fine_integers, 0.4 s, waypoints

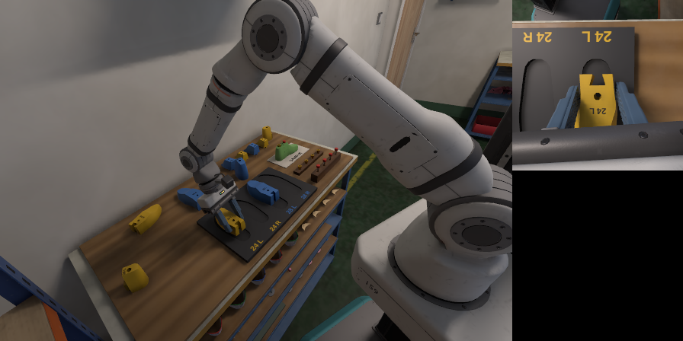R 336 -384 69, -19 38 -90, 90 43 0, 44. Base. Camera 462 78 589, -34 -74 -58, -88 47 -8
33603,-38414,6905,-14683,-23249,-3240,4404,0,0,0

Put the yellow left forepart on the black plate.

33460,-38288,6470,-14845,-23162,-3280,2874,-12,0,3
